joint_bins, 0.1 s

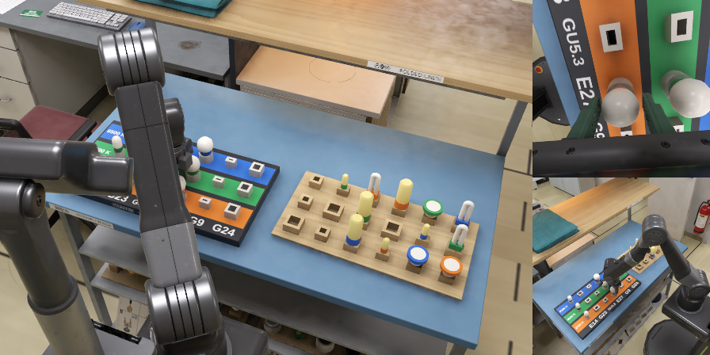R joints -39 44 93 0 43 -48, 470 244 933, 0 0 -100, 100 -6 0, 53. Torso joints 527. Base. Camera -411 -335 1997, 66 25 -71, 36 -93 1

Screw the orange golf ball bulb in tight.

128 128 128 128 128 86 122 128 128 128 128
